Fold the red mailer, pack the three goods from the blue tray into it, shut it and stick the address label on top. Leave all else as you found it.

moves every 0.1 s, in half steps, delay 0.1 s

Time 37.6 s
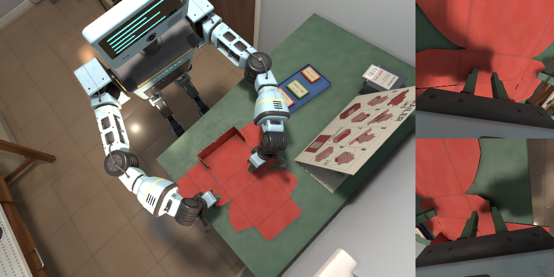C569 R468734264532592524427540444031e387684293 L510738297467591475428459445030e518686386

R548470536500500502500
R552484536504500498500
R550500534504500496500
R548512534504500494500
R539530528
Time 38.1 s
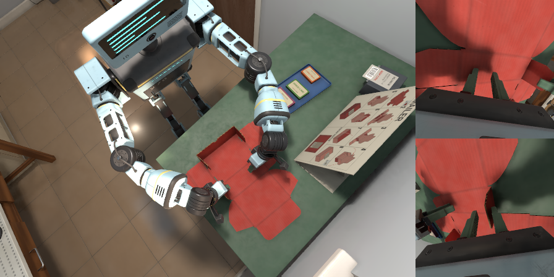C569 R480727273532592524427540444030e395681296 L510738297467591475428459445030e518686386

R527542519
R514536507
R506528502
R502530498 L496522498500500502500
R500526496502500500500
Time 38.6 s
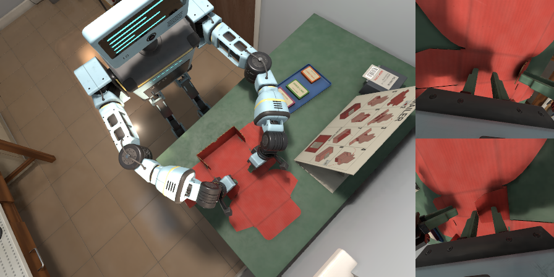C569 R486734278533591525428542445030e399685299 L510738297467591474428459445030e518686386

R500522496
hold
hold
R500522496 L508502508508500496540
R500524496e498502500 L525486519513500487540
